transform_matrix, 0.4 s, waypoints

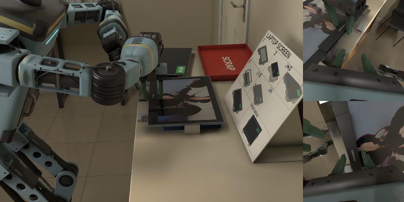R 505 -19 51, 0 0 -100, 100 -1 0, 48. L 417 50 53, 33 -63 -70, -92 -38 -9, 50. Base. Camera 539 -1260 657, -3 89 -45, 100 1 -5
right matrix: 0.008 1.000 0.002 0.505 1.000 -0.008 -0.002 -0.019 -0.002 0.002 -1.000 0.051; gripper: 0.048
left matrix: 0.210 -0.919 0.334 0.417 -0.675 -0.384 -0.630 0.050 0.707 -0.093 -0.701 0.053; gripper: 0.050
base: 0.000 0.000 0.000

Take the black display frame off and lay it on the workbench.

right matrix: -0.001 1.000 0.004 0.505 1.000 0.001 0.006 -0.019 0.006 0.004 -1.000 0.051; gripper: 0.000
